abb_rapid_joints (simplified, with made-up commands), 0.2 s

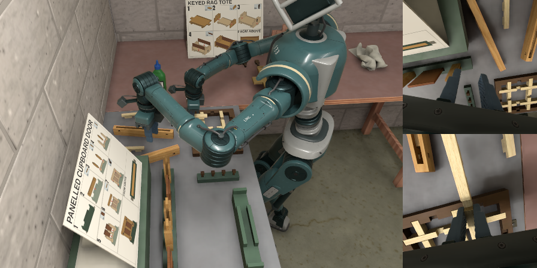R joints 65 -15 -79 70 54 -100 48, 411 148 919, 12 -7 -99, 51 -85 12, 14. L joints 86 80 -76 102 -89 101 -150, 404 438 1061, 0 1 -100, 14 -99 -1, 32. Torso joints 440. Base. Camera -120 1113 1871, 32 -64 -69, -89 -45 1
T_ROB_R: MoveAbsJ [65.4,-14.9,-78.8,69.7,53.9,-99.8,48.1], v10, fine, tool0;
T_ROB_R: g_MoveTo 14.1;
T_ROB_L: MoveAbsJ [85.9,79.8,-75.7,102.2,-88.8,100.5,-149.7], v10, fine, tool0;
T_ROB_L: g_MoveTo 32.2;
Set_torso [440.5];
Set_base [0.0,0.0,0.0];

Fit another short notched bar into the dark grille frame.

T_ROB_R: MoveAbsJ [65.0,-13.3,-78.7,73.2,54.0,-101.0,49.6], v80, fine, tool0;
T_ROB_R: g_MoveTo 0.1;
T_ROB_L: MoveAbsJ [85.9,79.8,-75.6,102.2,-88.8,100.6,-149.6], v10, fine, tool0;
Set_base [0.0,-0.1,0.0];
